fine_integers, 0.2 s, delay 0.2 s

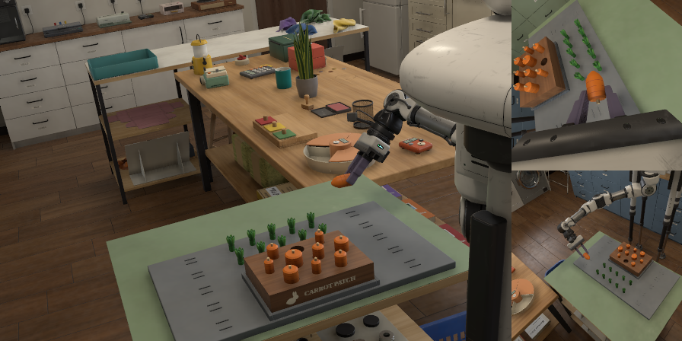R 837 -174 134, 11 68 -72, 91 -37 -21, 30. Base. Camera -287 671 784, 82 -42 -39, -50 -86 -12
83727,-17410,13443,-21161,-13007,-6587,3032,0,0,0

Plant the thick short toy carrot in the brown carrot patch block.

79842,-9143,14660,-23619,-2605,-1790,2443,-1,21,2
